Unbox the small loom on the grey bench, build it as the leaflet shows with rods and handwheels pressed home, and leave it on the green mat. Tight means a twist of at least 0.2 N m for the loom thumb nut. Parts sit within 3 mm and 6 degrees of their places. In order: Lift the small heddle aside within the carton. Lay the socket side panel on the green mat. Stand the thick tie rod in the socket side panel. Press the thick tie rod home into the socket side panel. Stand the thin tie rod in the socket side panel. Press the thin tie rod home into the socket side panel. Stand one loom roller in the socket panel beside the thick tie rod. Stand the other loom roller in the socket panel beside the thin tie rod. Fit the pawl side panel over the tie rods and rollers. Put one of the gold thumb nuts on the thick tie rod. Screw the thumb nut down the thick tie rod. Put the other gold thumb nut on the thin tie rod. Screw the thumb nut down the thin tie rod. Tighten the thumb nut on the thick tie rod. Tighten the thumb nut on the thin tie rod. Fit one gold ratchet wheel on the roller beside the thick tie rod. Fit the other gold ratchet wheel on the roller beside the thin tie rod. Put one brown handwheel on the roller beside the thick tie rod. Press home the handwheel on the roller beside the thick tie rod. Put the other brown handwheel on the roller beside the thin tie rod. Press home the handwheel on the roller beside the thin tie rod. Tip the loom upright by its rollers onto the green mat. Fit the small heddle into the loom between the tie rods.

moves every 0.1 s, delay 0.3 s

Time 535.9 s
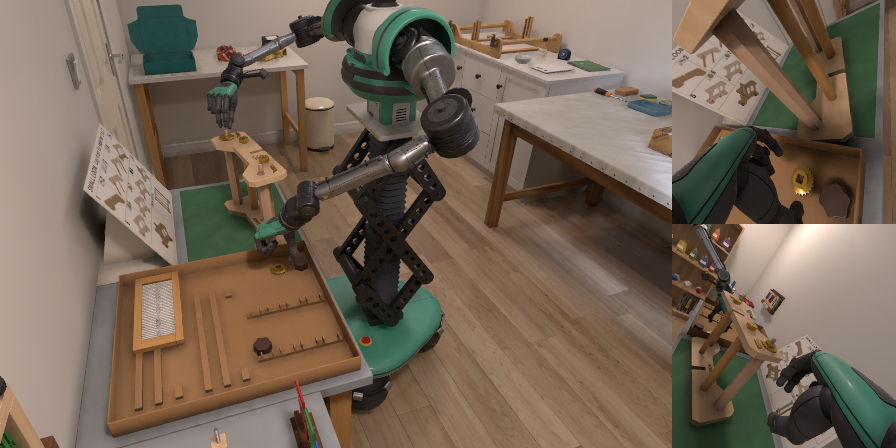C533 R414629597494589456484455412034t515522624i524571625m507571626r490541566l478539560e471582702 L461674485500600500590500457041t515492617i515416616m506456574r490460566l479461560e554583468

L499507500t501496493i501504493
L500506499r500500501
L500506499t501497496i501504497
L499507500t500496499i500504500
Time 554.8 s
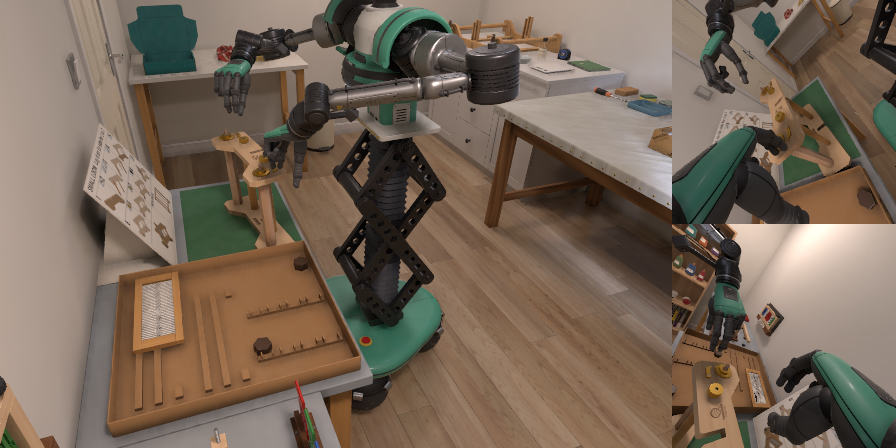C533 R434599543493589455481455413034t515522624i524571625m507571626r490541566l478539560e446587668 L470625491480598494550505414078t516499625i524406625m506406625r490460566l479461559e569560469

L506553493501509490500t500494500i500505500m500505500
L505550494501507491500t500495500i500505500m500505500
L503546496500506493500t500495500i500505500m500505500
L501536498500503495500t500495500i500505500m500505500
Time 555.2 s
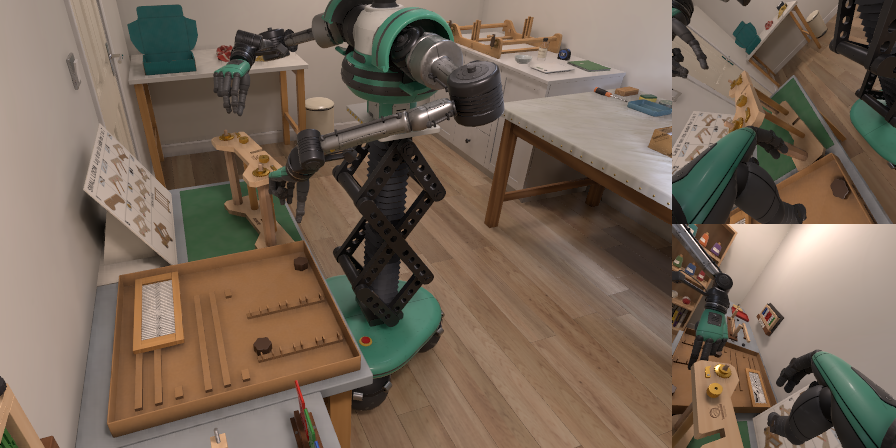C533 R434599543493589455481455413034t515522624i524571625m507571626r490541566l478539560e446587668 L473647488491600498539502408066t515493624i524412625m506413625r490460566l479461559e560572466

L501527500t500496500i500505500m501505500
L500514500t500496500i500504500m501504500
L500506500i500501500m500501500
Lt500501500i500501500m500501500
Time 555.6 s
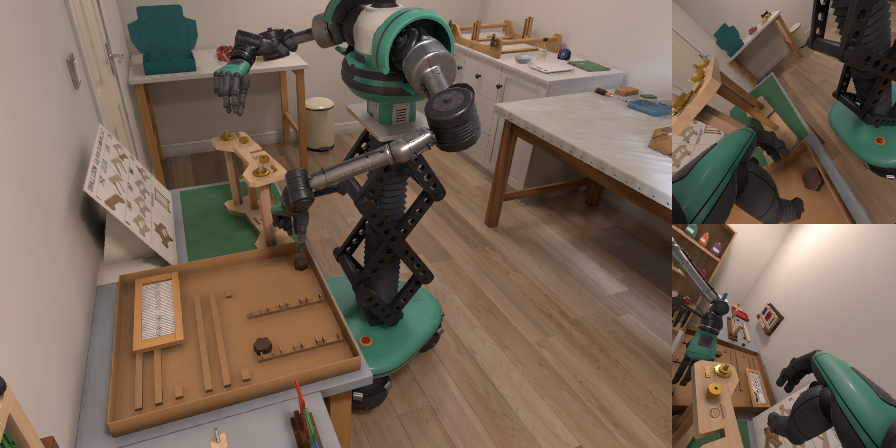C533 R434599543493589455481455413034t515522624i524571625m507571626r490541566l478539560e446587668 L474665486500600500533500406053t515487624i524419625m506419625r490460566l479461559e553582467

Lt500499500i500501500m500501500
Lt500501500
L500504502500501500500t500497500i500502500m500501500e498499500
L501511505t500499500i501500500e496501500
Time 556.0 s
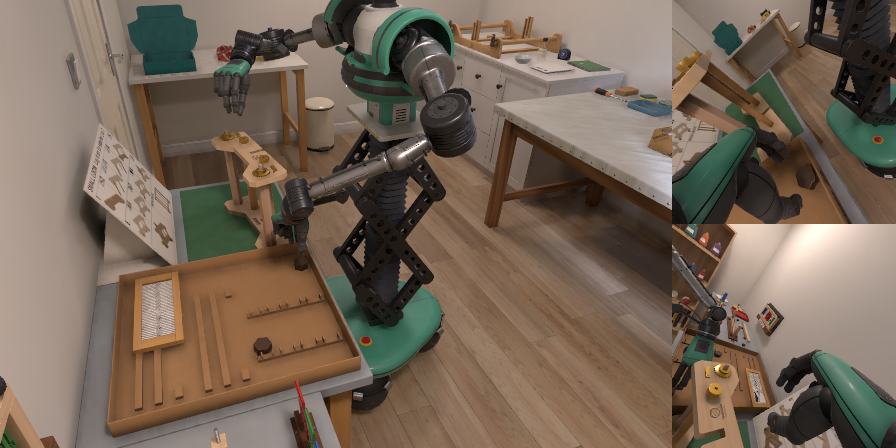C533 R434599543493589455481455413034t515522624i524571625m507571626r490541566l478539560e446587668 L474667486500600500533500406048t515485624i523422625m507422625r490460566l479461559e553582467

L501517506i501500500
L500522504i500499500
L500521502i499500500
L500519500
L500514500
